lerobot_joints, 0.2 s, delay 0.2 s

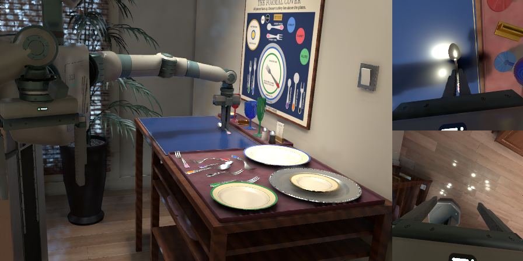R joints 109 105 -79 130 -74 115 -102, 274 -550 222, 0 0 -100, -77 -64 0, 128. L joints 88 64 -104 39 102 -79 89, 577 780 19, 0 0 -100, 91 41 0, 8. Torso joints 655. Base. Camera 625 -1240 532, -9 96 -26, 99 11 4
{"right_j1.pos": 108.6, "right_j2.pos": 105.4, "right_j3.pos": -78.9, "right_j4.pos": 129.8, "right_j5.pos": -74.4, "right_j6.pos": 115.1, "right_j7.pos": -102.5, "right_grip.pos": 100, "left_j1.pos": 88.0, "left_j2.pos": 63.7, "left_j3.pos": -103.9, "left_j4.pos": 39.4, "left_j5.pos": 101.8, "left_j6.pos": -79.4, "left_j7.pos": 88.6, "left_grip.pos": 6, "t1.pos": 655.0, "forward.pos": 0.0, "left.pos": 0.0, "turn_left.pos": 0.0}

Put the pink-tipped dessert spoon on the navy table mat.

{"right_j1.pos": 108.6, "right_j2.pos": 105.3, "right_j3.pos": -78.9, "right_j4.pos": 129.8, "right_j5.pos": -74.4, "right_j6.pos": 115.1, "right_j7.pos": -102.4, "right_grip.pos": 100, "left_j1.pos": 88.1, "left_j2.pos": 63.8, "left_j3.pos": -103.9, "left_j4.pos": 40.0, "left_j5.pos": 101.7, "left_j6.pos": -79.3, "left_j7.pos": 89.1, "left_grip.pos": 0, "t1.pos": 655.0, "forward.pos": 0.0, "left.pos": 0.1, "turn_left.pos": 0.0}
